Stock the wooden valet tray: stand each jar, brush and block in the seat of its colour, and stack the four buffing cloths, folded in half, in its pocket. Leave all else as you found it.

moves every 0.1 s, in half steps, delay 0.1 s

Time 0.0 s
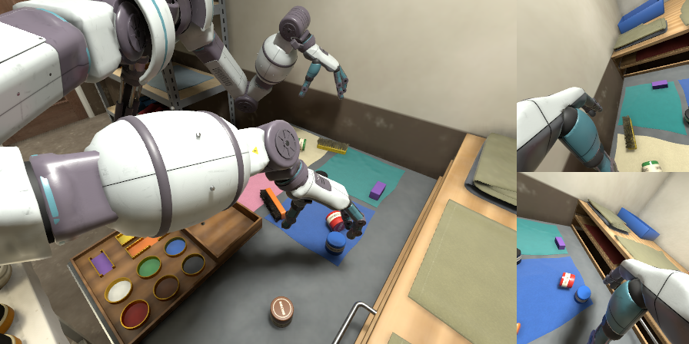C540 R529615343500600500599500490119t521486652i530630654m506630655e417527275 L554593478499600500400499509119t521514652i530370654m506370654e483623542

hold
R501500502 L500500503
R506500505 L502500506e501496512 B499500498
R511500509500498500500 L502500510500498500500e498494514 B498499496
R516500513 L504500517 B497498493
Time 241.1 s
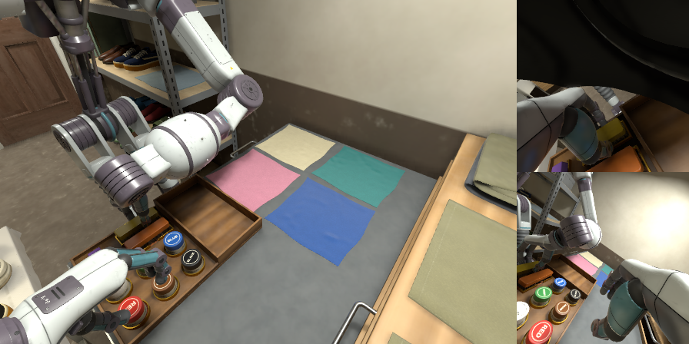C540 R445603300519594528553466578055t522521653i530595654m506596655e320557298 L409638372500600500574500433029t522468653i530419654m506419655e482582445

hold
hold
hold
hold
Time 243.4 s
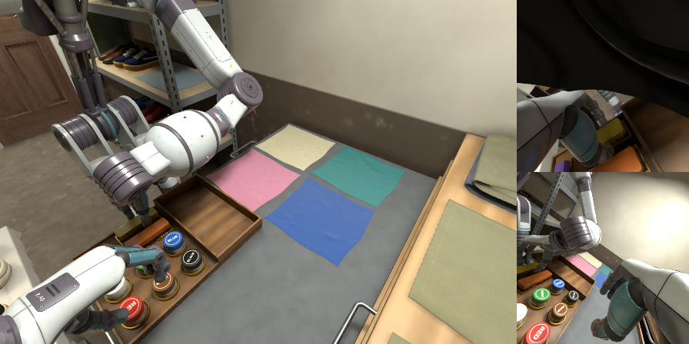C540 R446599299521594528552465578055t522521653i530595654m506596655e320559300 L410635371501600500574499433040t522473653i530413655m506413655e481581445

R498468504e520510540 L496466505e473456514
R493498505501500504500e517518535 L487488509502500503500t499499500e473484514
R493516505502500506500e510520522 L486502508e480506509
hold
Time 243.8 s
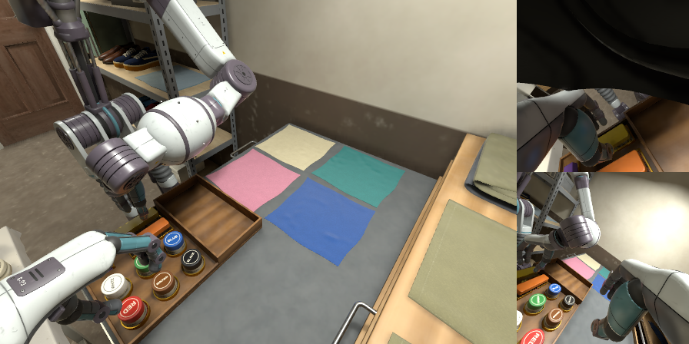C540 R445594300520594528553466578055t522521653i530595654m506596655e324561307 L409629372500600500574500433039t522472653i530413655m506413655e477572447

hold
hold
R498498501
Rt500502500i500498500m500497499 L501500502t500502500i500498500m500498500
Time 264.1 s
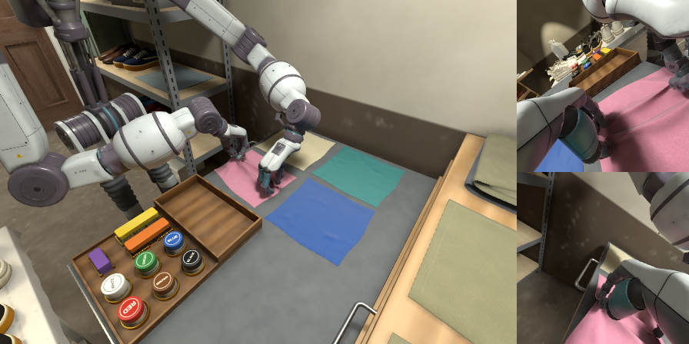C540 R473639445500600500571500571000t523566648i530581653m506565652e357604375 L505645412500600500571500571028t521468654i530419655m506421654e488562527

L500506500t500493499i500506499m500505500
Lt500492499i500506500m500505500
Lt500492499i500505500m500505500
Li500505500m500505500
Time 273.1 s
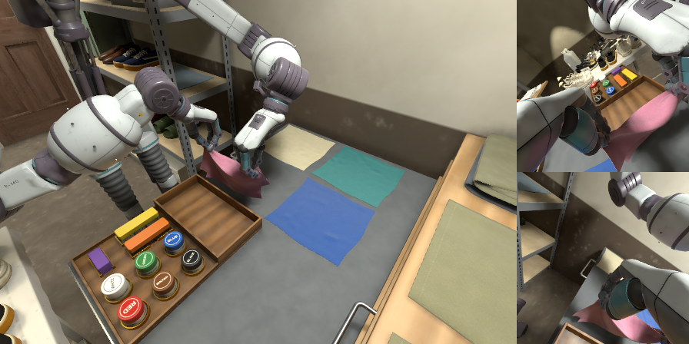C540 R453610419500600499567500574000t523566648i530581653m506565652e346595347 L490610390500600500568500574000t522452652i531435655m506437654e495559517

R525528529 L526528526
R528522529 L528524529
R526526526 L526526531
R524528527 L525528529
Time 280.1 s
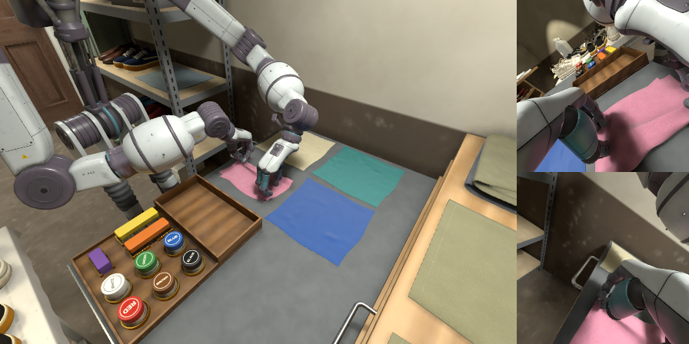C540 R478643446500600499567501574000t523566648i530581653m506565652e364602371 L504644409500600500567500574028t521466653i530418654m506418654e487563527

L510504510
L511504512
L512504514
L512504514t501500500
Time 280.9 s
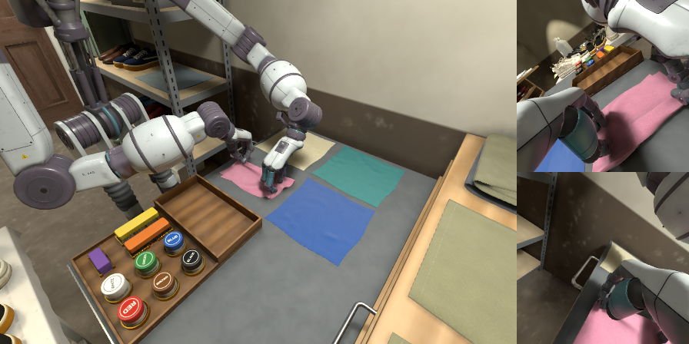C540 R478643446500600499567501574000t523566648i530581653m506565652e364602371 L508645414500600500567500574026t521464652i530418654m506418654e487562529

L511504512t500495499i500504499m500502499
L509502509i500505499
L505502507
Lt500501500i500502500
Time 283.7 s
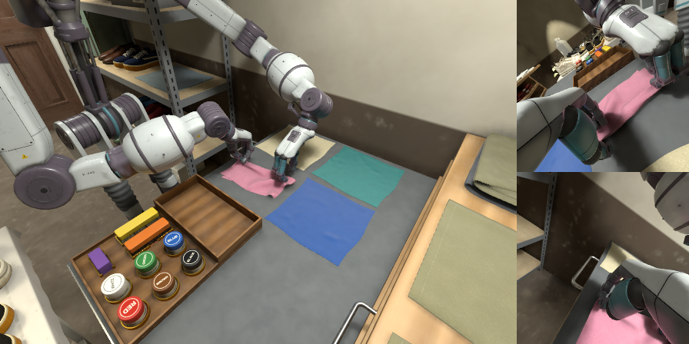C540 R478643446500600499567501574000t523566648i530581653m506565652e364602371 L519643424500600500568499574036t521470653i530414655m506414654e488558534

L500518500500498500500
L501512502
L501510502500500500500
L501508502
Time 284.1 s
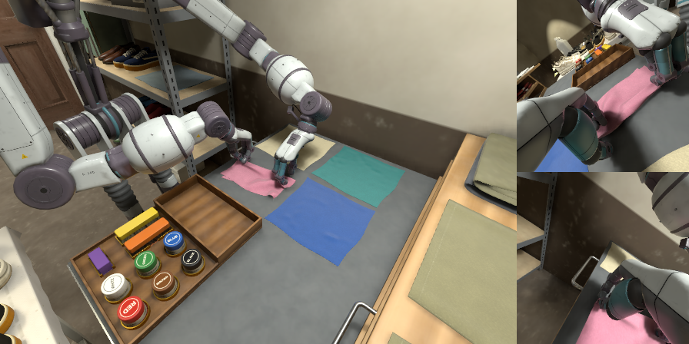C540 R478643446500600499567501574000t523566648i530581653m506565652e364602371 L519645424500600500567500574036t521470653i530414655m506414654e488559533

L501506502
Li500499500m499499501
hold
hold
hold
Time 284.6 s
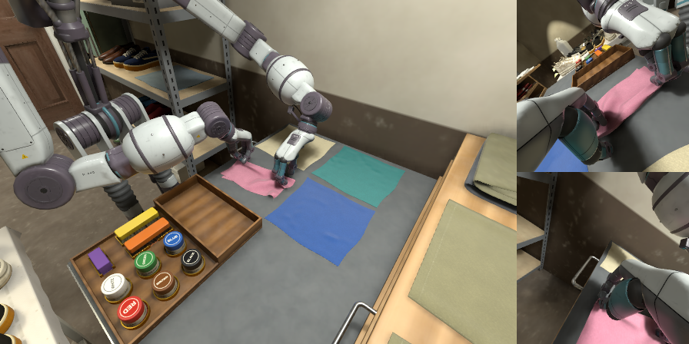C540 R478643446500600499567501574000t523566648i530581653m506565652e364602371 L519645424500600500567501574036t521470653i530414654m505414655e488559533

Lt500497500i500501500m500502500
L499504498t500494500i500504500m500506500
L498504497
L497504495t500495500i500504500m500506500
L495504496t500495500i500504500m501506500
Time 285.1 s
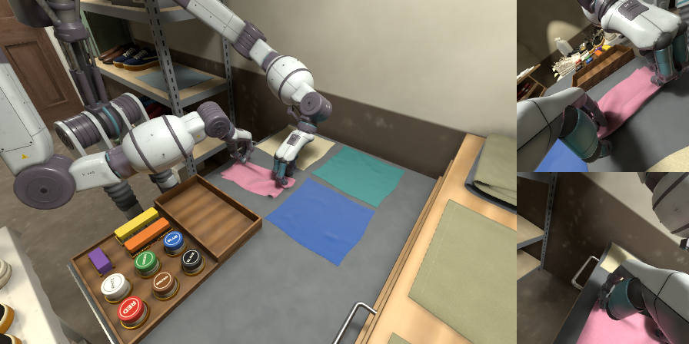C540 R478643446500600499567501574000t523566648i530581653m506565652e364602371 L518645423500600500567500574028t521465653i530417654m505418655e488560532

L495504496i500504500m500506500
L495504496t500495500i500504501m500506500
L497504495t500495500i500504501m500506500
L497506495t500495500i500505500m500506500
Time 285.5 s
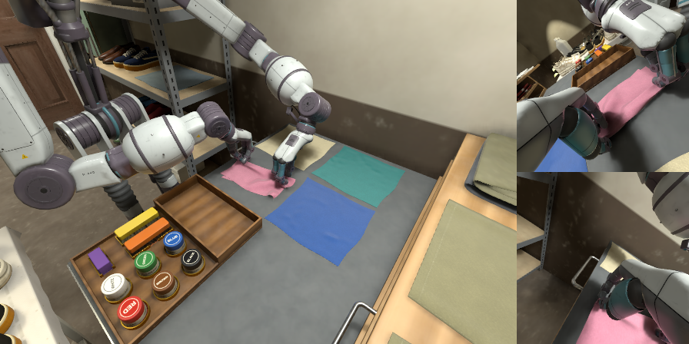C540 R478643446500600499567501574000t523566648i530581653m506565652e364602371 L517645422500600500568500574017t521460653i530422654m506425655e488560532

L496506498t500495500i500506500m500506500
L496506498t500495500i500506500m500506500
L496506498t500495500i500505500m500506500
L495506496t500494499i500507499m500507499
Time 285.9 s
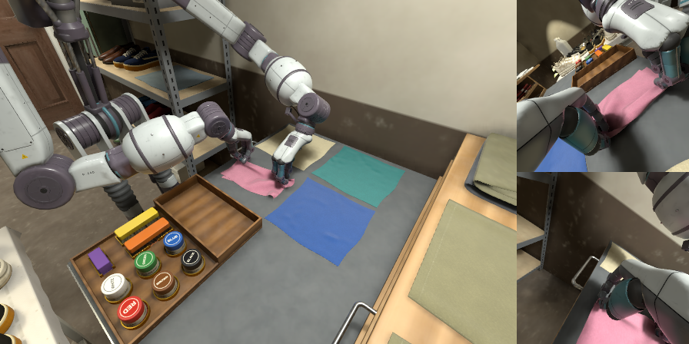C540 R478643446500600499567501574000t523566648i530581653m506565652e364602371 L516645421500600500567500574004t522455654i530428655m506432655e488560532

L496506498t500494499i500506499m500506499
L498506497i500506500
Lt500495500i500505500
Lt500495500i500506499
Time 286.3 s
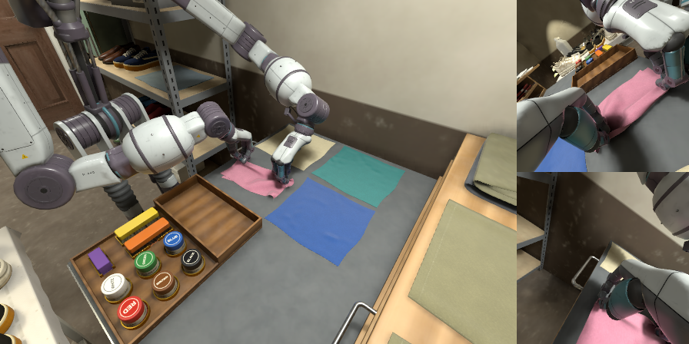C540 R478643446500600499567501574000t523566648i530581653m506565652e364602371 L516645420500600500567500574000t522450653i530434655m506439655e488560531

L498506501t500498499i500503499
Lt501488496i499509497m501504499
Lt502478492i499515494m501507497
Lt504471488i499518492m501508495
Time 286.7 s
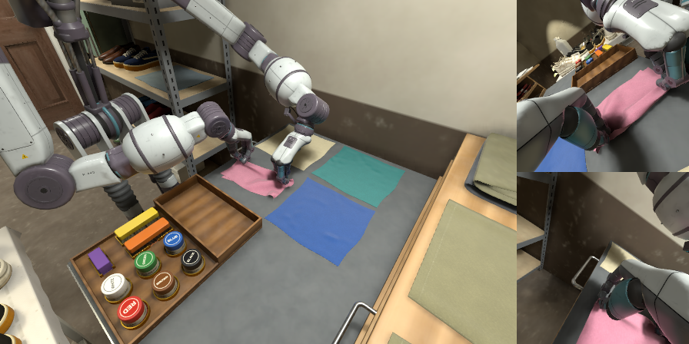C540 R478643446500600499567501574000t523566648i530581653m506565652e364602371 L515645420500600500567500574000t521450654i530438655m506440654e488561531

hold
hold
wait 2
L500500500
hold
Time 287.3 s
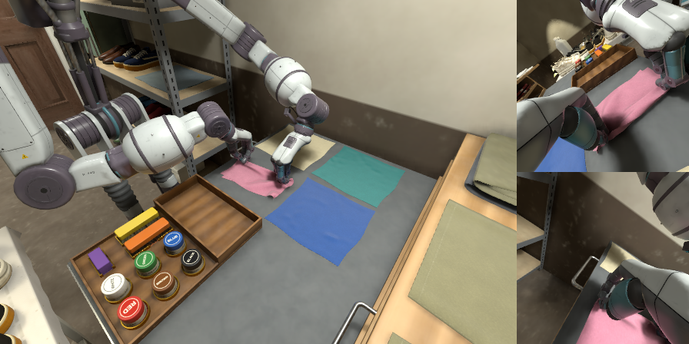C540 R478643446500600499567501574000t523566648i530581653m506565652e364602371 L515645420500600500567500574000t519449653i525437655m506441653e488561531

L500496500
L499492498
L499484498
L500482500
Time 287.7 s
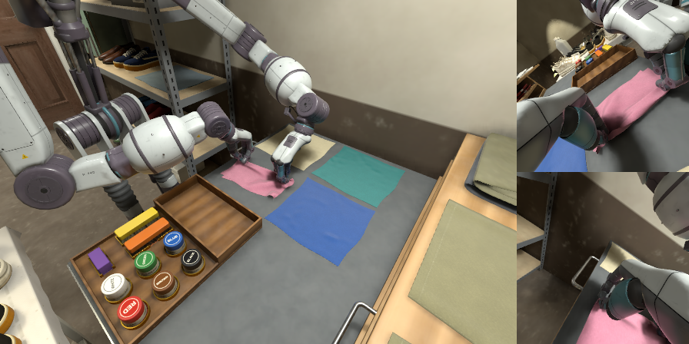C540 R478643446500600499567501574000t523566648i530581653m506565652e364602371 L515644420500600500567500574000t519448653i526437655m506441653e488560532

L500480500
L500482500i503520492
L500482500
L501486502
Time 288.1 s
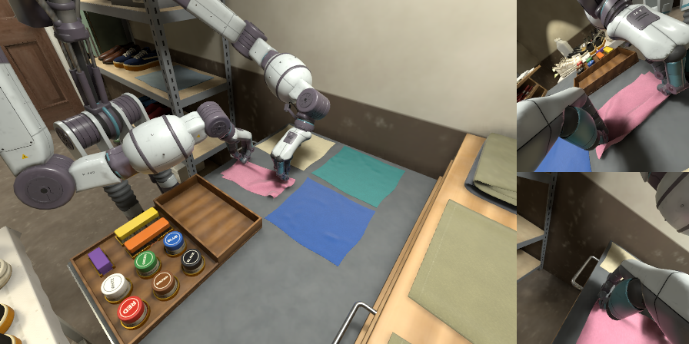C540 R478643446500600499567501574000t523566648i530581653m506565652e364602371 L515641420500600500567500574000t519448653i526436655m506441653e488559532

L500490500t505473489
L500496500t502500500i503499500m500495501
L500498500i503498500m499494501
Lt501501500i503498500
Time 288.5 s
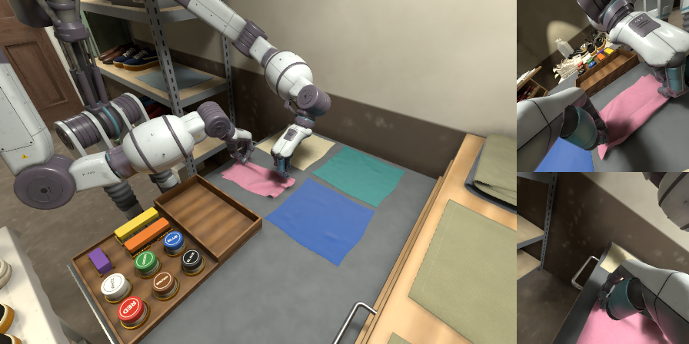C540 R478643446500600499567501574000t523566648i530581653m506565652e364602371 L515638420500600500567500574000t519448653i528437655m506440653e489558533

Lt501498499i501501499m500498501
Li500502499
hold
Lm500501499
hold
Lt501497499
Li500502499m500501500
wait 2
Lt501502500i500498500m500496500
L500502500t501514501i500487501m500484502
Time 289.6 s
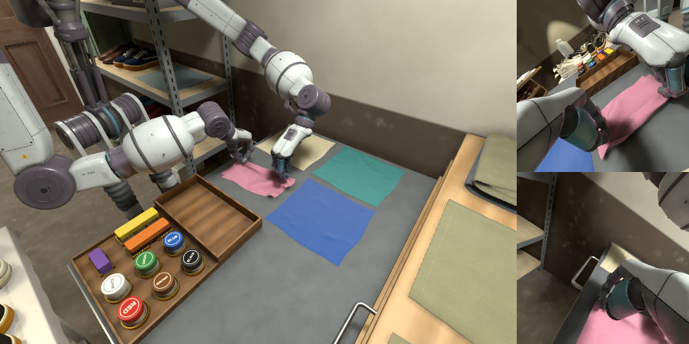C540 R478643446500600499567501574000t523566648i530581653m506565652e364602371 L515638420500600500567500574000t520448653i531435655m506436654e489558533

L500504500t501520501i501478501m500480501
L500504500t500523500i500481500m500485499
L501504502t500514500i499487500m500488499
L501504502i499495499
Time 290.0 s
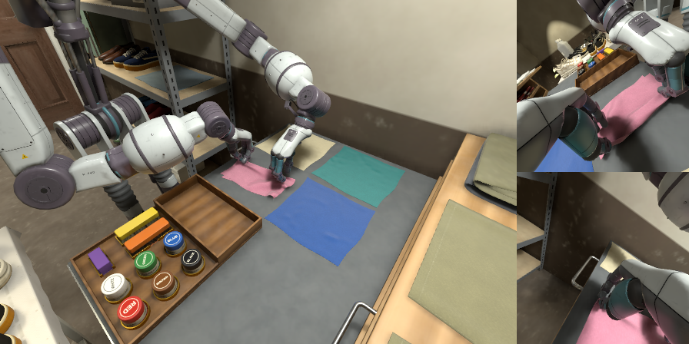C540 R478643446500600499567501574000t523566648i530581653m506565652e364602371 L515639420500600500567500574030t521467654i531416655m506418655e489558533

L501506502
L503506500
L504508502
L504508502
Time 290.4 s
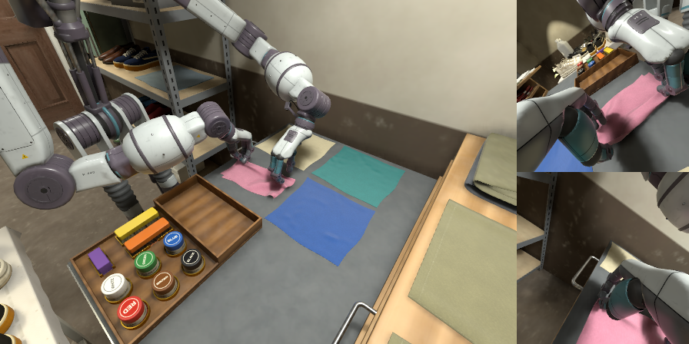C540 R478643446500600499567501574000t523566648i530581653m506565652e364602371 L516640420500600500567500574043t521474654i530411654m506411655e488559533

L502508503
L501508502
hold
hold
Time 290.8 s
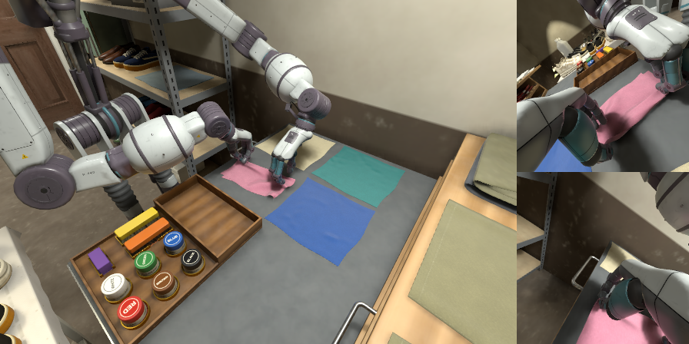C540 R478643446500600499567501574000t523566648i530581653m506565652e364602371 L516641421500600500567500574043t521474654i530411654m506411655e488559533

hold
L501502502
L501510502
L501518502
L500522500
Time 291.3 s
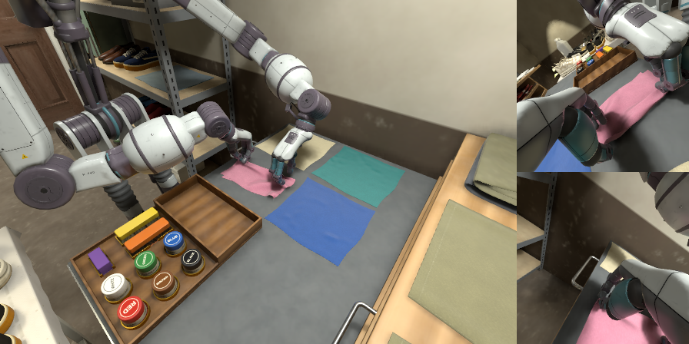C540 R478643446500600499567501574000t523566648i530581653m506565652e364602371 L516642421500600500567500574043t521474654i530411654m506411655e488559532

L500520500
L500510500500500500500
L500500500i500500501
L500502500
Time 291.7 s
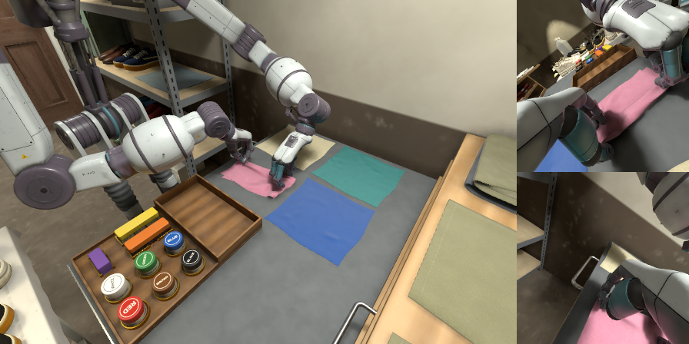C540 R478643446500600499567501574000t523566648i530581653m506565652e364602371 L516645421500600500567500574042t521474654i530411654m506411655e487561531

L500504500
Li500499500
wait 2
Lt501496500i500503500m500503500
L502504503t501493500i500505500m500505500
L505504507m500505500
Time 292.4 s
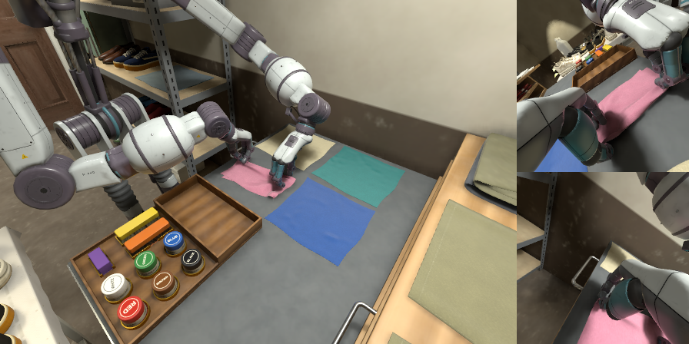C540 R478643446500600499567501574000t523566648i530581653m506565652e364602371 L516645421500600500567501574039t521472654i530412655m506412655e487561531

L506504508t500495500i500502500m500506500
L506506508t500495500i500501500m500505500
L506506508m500506500
L507506510t500495500m500506500
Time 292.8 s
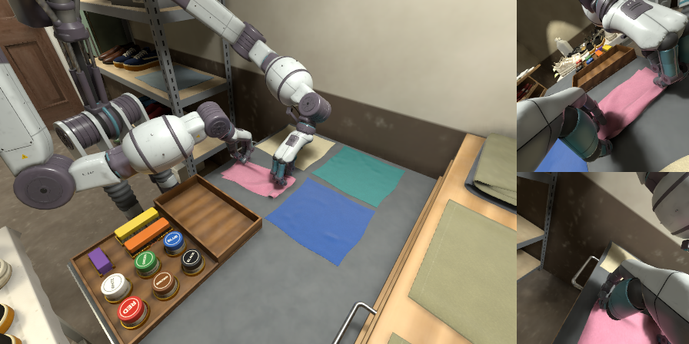C540 R478643446500600499567501574000t523566648i530581653m506565652e364602371 L517645422500600499567501574029t522465654i530411655m506419655e487560532

L506506508t499495500m500506500
L506504508t499495500m500506500
Lt500495499m500506499
L503506505t500495499m500507499
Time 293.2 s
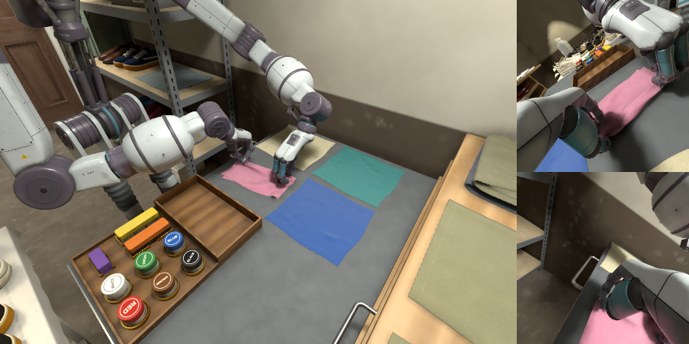C540 R478643446500600499567501574000t523566648i530581653m506565652e364602371 L518645423499600500567501574020t521459654i530411655m506426655e487560532

L500506500t500496500m500506500
L499504498m500506500
L498504497t500497500m500506499
L495504496t500496500m500507499
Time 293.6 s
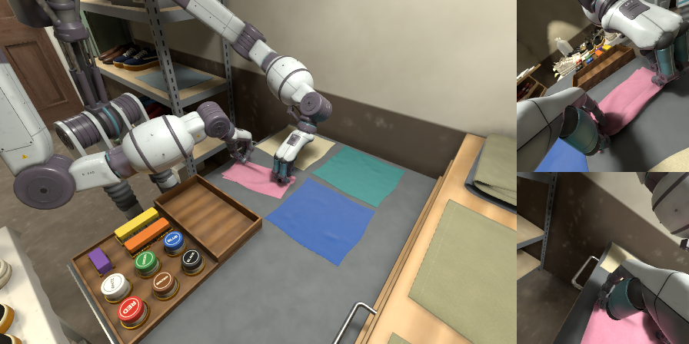C540 R478643446500600499567501574000t523566648i530581653m506565652e364602371 L518645423500600500567501574012t521455653i530413655m505432655e487560532

L494504495t500496500m500506499
L494506495t500496500m500506499
L494506495t500495499i500498500
L494504495t500494499
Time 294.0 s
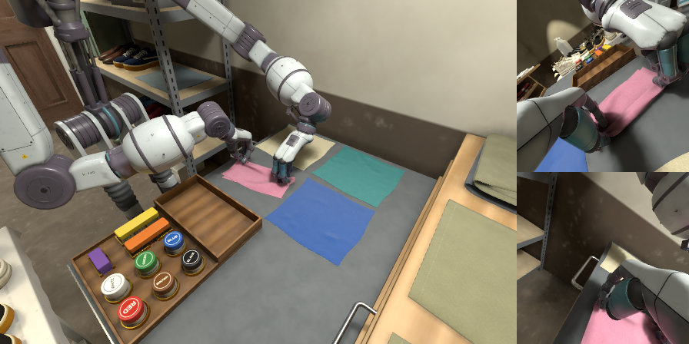C540 R478643446500600499567501574000t523566648i530581653m506565652e364602371 L517645422500600500567500574006t522453654i530416654m505437655e487560532

Lt500495498i500501500
Lt501486495i500507499m501506497
L499506498t502477491i500513497m501509496
Lt502475490i500514496m501510495
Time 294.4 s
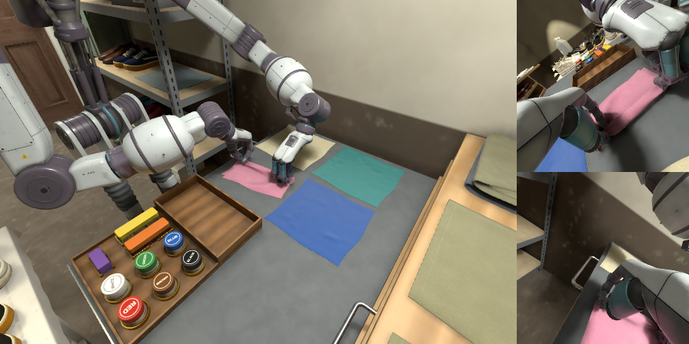C540 R478643446500600499567501574000t523566648i530581653m506565652e364602371 L517645421500600500567500574000t523448653i529420654m505438655e487561532

hold
Lm502509495
Lt501480491i500510497
hold
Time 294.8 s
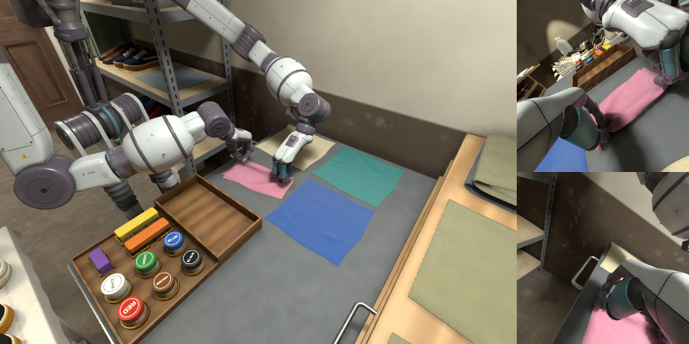C540 R478643446500600499567501574000t523566648i530581653m506565652e364602371 L517645421500600500567500574000t524444652i530424653m505439655e487561532

hold
L497502500
R501496502 L497500500
R501490502 L497492500
R503486500 L499484498
R503482500 L499476498
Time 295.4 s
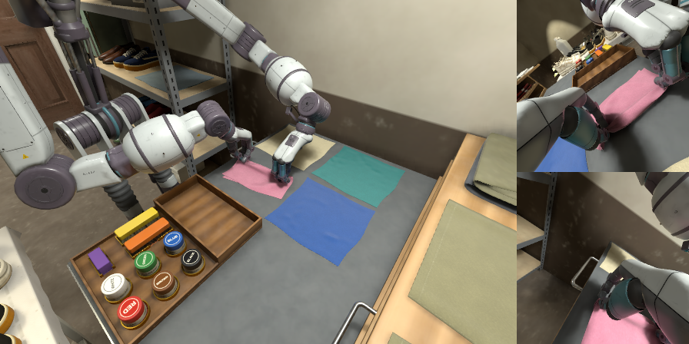C540 R478642446500600499567501574000t523566648i530581653m506565652e364602371 L517644421500600500567500574000t524444652i530424653m506438655e487561532

R501476502 L498470497
R500476503 L498470497
R501482502 L500474497
R501488502 L500484500
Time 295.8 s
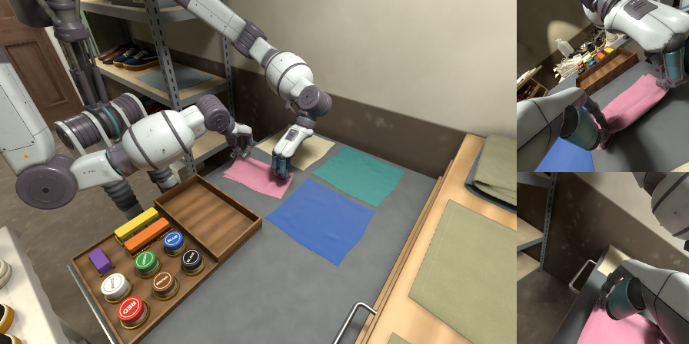C540 R478638446500600499567501574000t523566648i530581653m506565652e365602371 L517639421500600500567500574000t524444652i530424653m506439655e488559533

R501492502 L500490500
L500496500
hold
R499500498
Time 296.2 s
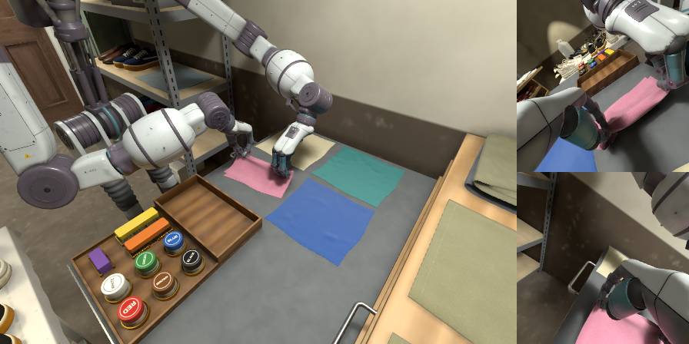C540 R478636446500600499567501574000t523566648i530581653m506565652e366602371 L517637421500600500567500574000t524444652i530424653m506439655e489558534

hold
hold
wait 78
R500496500 L499494498
R499490498 L498488497
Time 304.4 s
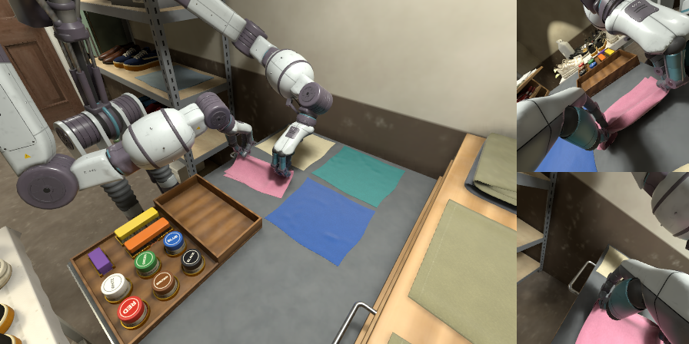C540 R478636446500600499567501574000t523566648i530581653m506565652e366602371 L517637421500600500567500574000t524444652i530424653m506439655e489558533

R497478495 L496478491
R494468492 L492470489
R494458487 L489460484
R491452484 L487454482
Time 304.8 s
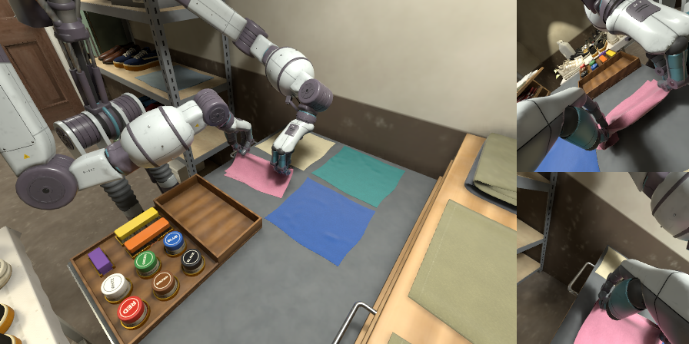C540 R478632445500600499567501574000t523566648i530581653m506565652e366602370 L516633419500600500567500574000t524444652i530424653m506439655e489557534

R487452482 L485452479500500503500
R483454480501500502500 L484452477
R481456479 L481454477
R478456476 L480456475
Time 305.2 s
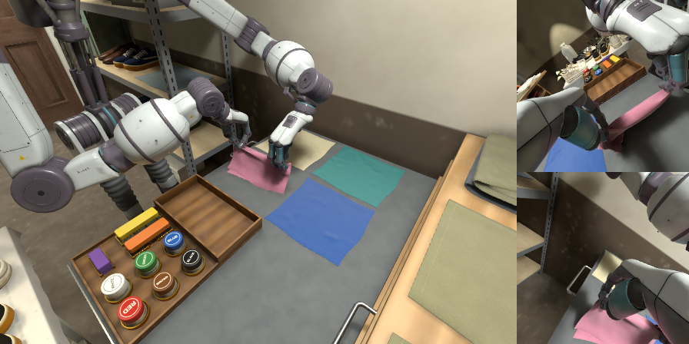C540 R475623442500600500567500574000t523566648i530581653m506565652e366601367 L513623415499600500567500574000t524444652i530424653m506439655e491555533

R478456476 L477456474
R477458474 L476458473
R476462473 L474460469
R472466471e483496480 L473464468e511494485
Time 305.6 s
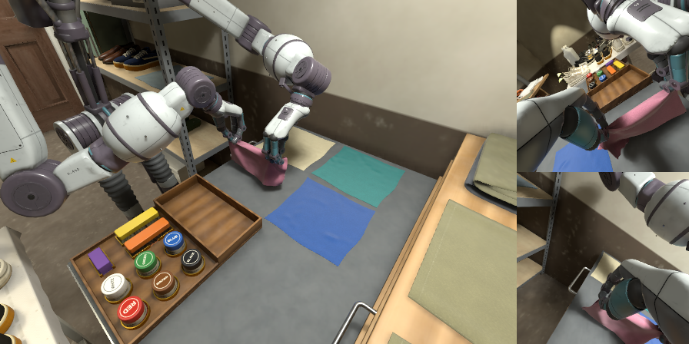C540 R471614437500600500567500574000t523566648i530581653m506565652e365600363 L509615410500600500567500574000t524444652i530424653m506439655e493554531

R471468469e479496480 L470466467
R469470466 L470468467
R469474466 L468474464
R468478464 L466478462
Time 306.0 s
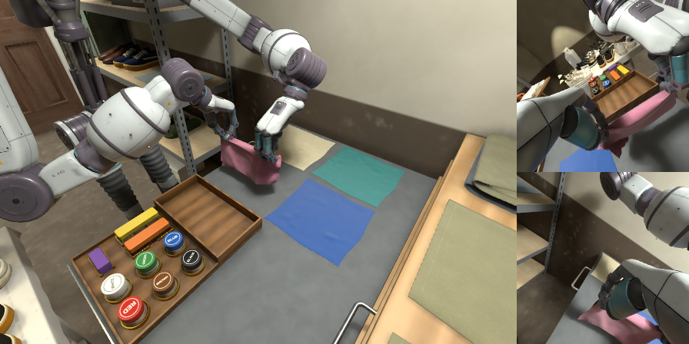C540 R465607431500600500567500574000t523566648i530581653m506565652e361599358 L503608404500600500567500574000t524444652i530424653m506439655e495554528

R472484466 L469482466
R476486473 L475486471
R485490481 L483490480
R490494490 L489492488
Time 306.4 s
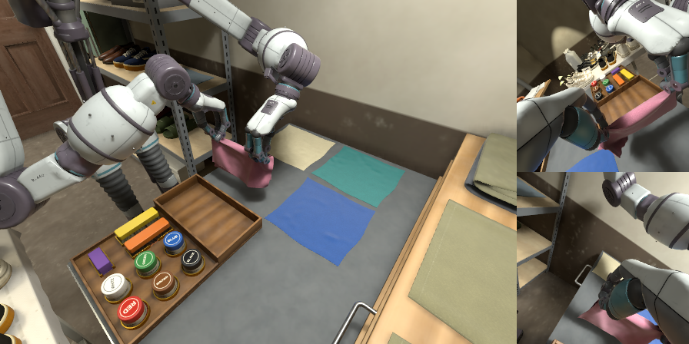C540 R459604424500600500567500574000t523566648i530581653m506565652e356597352 L497604397500600500567500574000t524444652i530424653m506439655e496555523

R494498495 L497496495
hold
R500500500
hold
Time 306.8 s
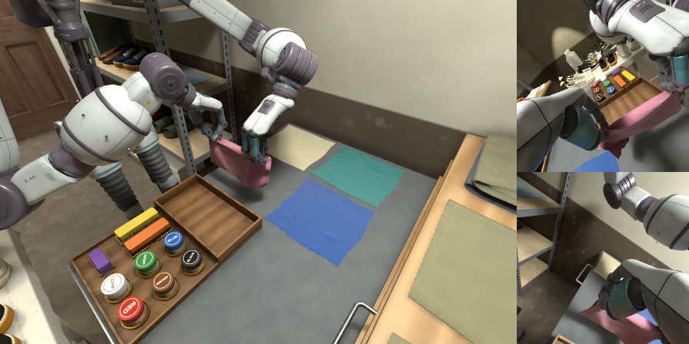C540 R458603423500600500567500574000t523566648i530581653m506565652e354597351 L495603396500600500567500574000t524444652i530424653m506439655e496556521

hold
hold
hold
hold
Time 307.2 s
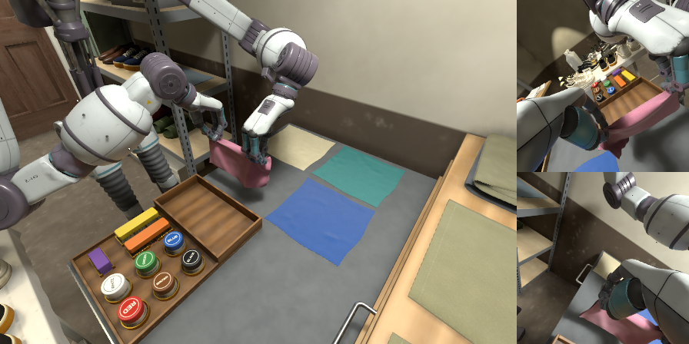C540 R458603423499600500567500574000t523566648i530581653m506565652e355597351 L495603396500600500567500574000t524444652i530424653m506439655e496556521

hold
hold
hold
hold
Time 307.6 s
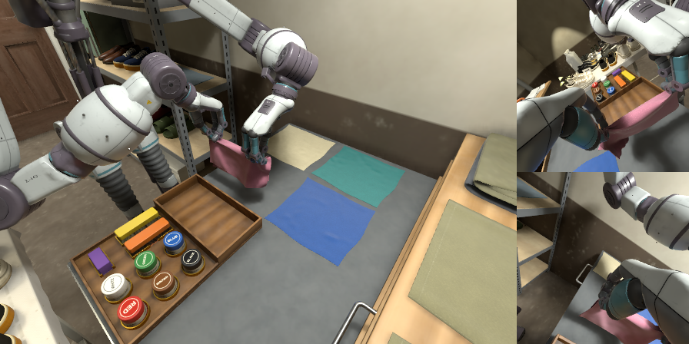C540 R458603423499600500567500574000t523566648i530581653m506565652e355597351 L495603396500600500567500574000t524444652i530424653m506439655e496556521

hold
hold
hold
hold
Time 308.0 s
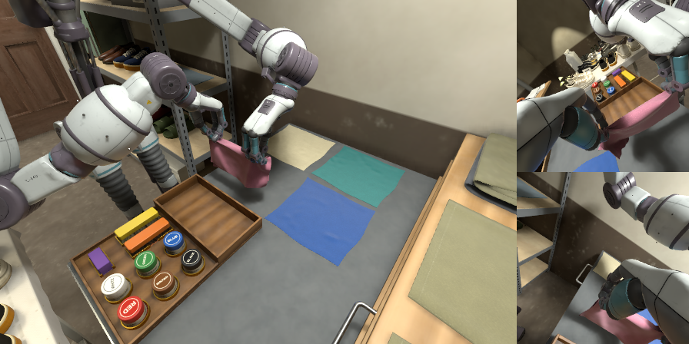C540 R458603423499600500567500574000t523566648i530581653m506565652e355597351 L495603396500600500567500574000t524444652i530424653m506439655e496556521

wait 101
R498500497 L496500498
R494500495501500502500 L494500495499500498500
R488498486504500502500 L486498488495500496500
R483498480505500504500 L480498482493500493500
R478498472506500505500 L473498475491500491500
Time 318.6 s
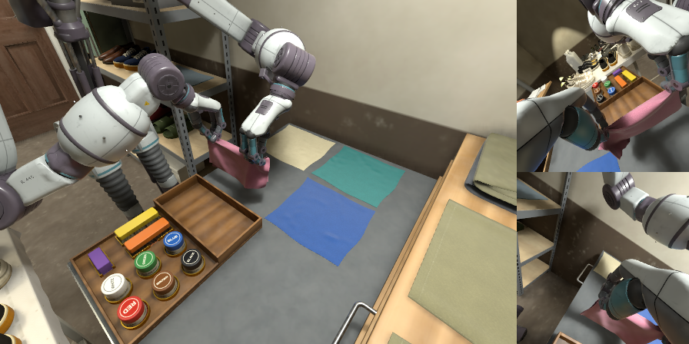C540 R456603421498600501567500574000t523566648i530581653m506565652e353596350 L494603394501600498567500574000t524444652i530424653m506439655e496556521

R472498466507500510500 L468498469490500490500
R466498458508500511500e464488474 L461496461489500488500
R464498452511500512500e458486471 L456496458488500486500
R465498454511500512500 L457496459488500486500
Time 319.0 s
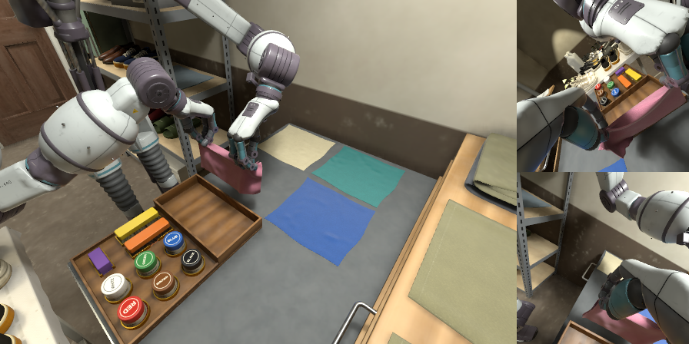C540 R450602414492599507567500574000t523566648i530581653m506565652e347594345 L487602387509599492567500574000t524444652i530424653m506439655e494559519

R467496460510500510500 L463498465488500486500
R474496469506500508500 L471496472490500490500
R481498477505500507500 L478498479493500493500
R489500484503500505500 L485498486494500495500
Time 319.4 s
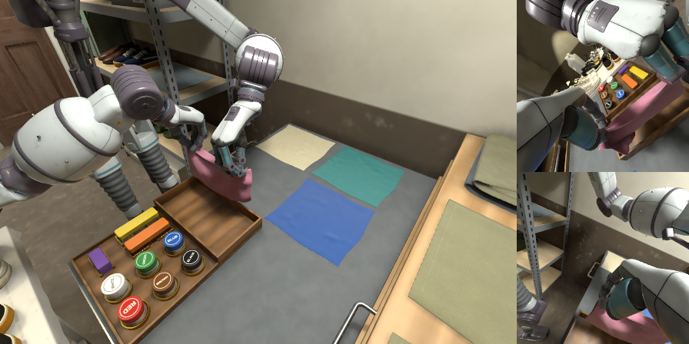C540 R444601407487598512567500574000t523566648i530581653m506565652e340591339 L481602380517597485567500574000t524444652i530424653m506439655e492563516

R492502489 L491500491
L495502496
hold
hold
